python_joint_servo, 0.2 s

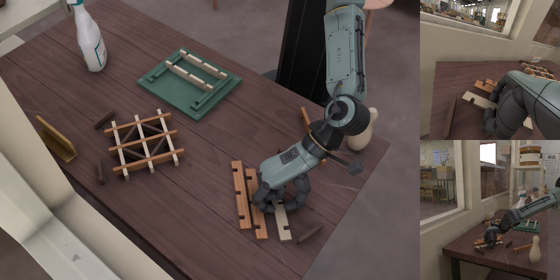R joints -27 39 29 -47 -52 111, 762 220 1, 30 17 -94, 60 -80 4, 8, tips 22 36 129, 24 74 130, 8 52 85, -14 49 75. Torso joints 698. Base. Camera 1151 296 777, -50 -33 -80, -52 85 -2
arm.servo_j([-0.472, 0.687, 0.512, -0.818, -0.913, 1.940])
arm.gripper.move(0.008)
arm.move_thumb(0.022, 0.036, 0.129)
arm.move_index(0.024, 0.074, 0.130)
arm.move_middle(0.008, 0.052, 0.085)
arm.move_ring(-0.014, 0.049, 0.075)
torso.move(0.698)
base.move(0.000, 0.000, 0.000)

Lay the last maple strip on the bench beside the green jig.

arm.servo_j([-0.471, 0.667, 0.564, -0.793, -0.936, 1.908])
arm.gripper.move(0.000)
arm.move_thumb(0.022, 0.039, 0.128)
arm.move_index(0.024, 0.071, 0.129)
arm.move_middle(0.008, 0.052, 0.081)
arm.move_ring(-0.014, 0.049, 0.072)
